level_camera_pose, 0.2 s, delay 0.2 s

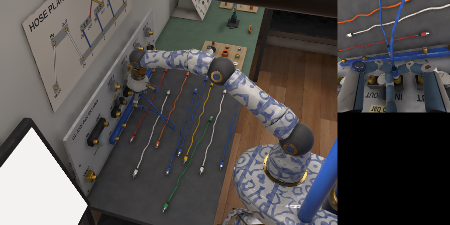R -149 1056 1105, -11 97 21, -87 1 -49, 12, tips 0 -14 130, 9 13 132, -12 -4 130. Base. Camera 2029, -1 72 69, 100 1 0
R463764526489597521413501451012t500500500i500500500m500500500 B500500500

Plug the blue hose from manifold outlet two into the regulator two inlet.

R468760525489597521413501451028t500493501i509499501m492514502
